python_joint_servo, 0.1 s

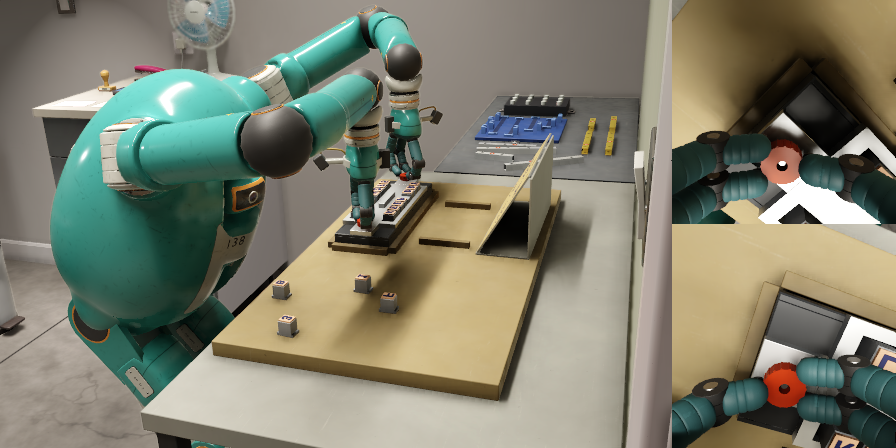R joints 121 52 -73 117 103 -89 -19, 397 -38 66, -2 1 -100, -38 93 2, 16, tips 0 -18 130, 12 15 131, -12 15 131. L joints 131 88 -93 130 -73 81 18, 399 229 67, 1 0 -100, 66 -75 1, 16, tips 0 17 129, 12 -15 131, -12 -17 130. Torso joints 375. Base. Camera 806 -1202 539, -34 87 -36, 94 35 -6
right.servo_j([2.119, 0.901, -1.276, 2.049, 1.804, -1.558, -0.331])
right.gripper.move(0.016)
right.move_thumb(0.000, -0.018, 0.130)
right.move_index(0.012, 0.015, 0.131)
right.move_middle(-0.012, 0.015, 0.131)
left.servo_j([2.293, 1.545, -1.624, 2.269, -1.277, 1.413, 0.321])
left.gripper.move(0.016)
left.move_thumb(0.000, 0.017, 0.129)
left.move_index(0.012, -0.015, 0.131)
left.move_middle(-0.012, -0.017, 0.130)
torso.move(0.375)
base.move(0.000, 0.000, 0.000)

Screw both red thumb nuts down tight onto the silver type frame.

right.servo_j([2.139, 0.906, -1.302, 2.049, 1.817, -1.536, 0.161])
right.gripper.move(0.001)
right.move_thumb(0.000, -0.011, 0.127)
right.move_index(0.012, 0.008, 0.127)
right.move_middle(-0.012, 0.008, 0.127)
left.servo_j([2.261, 1.539, -1.592, 2.267, -1.286, 1.425, -0.170])
left.gripper.move(0.001)
left.move_thumb(0.000, 0.011, 0.126)
left.move_index(0.012, -0.010, 0.128)
left.move_middle(-0.012, -0.009, 0.126)
